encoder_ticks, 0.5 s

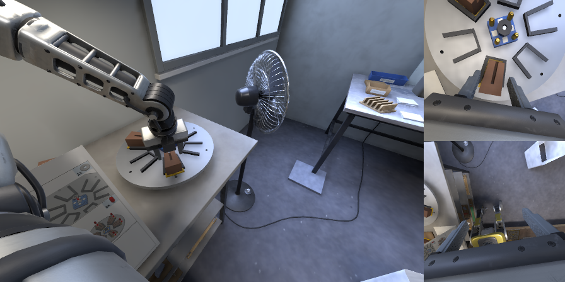R joints 149 32 -117 93 -42 98 -128, 375 -149 1286, 0 0 -100, 0 -100 0, 110. L joints -33 128 16 130 -96 58 114, 364 324 998, 18 21 -96, 78 -63 0, 55. Torso joints 468. Base. Head 28 41. Camera 115 40 1350, 67 36 -65, 47 -88 0
3744,2414,719,3111,1569,3158,597,110,1667,3504,2228,3525,955,2708,3340,55,468,0,0,2048,2368,2510

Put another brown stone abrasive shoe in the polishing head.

3745,2415,719,3112,1569,3158,597,110,1736,3501,2239,3533,1026,2751,3297,55,468,0,0,2048,2367,2509
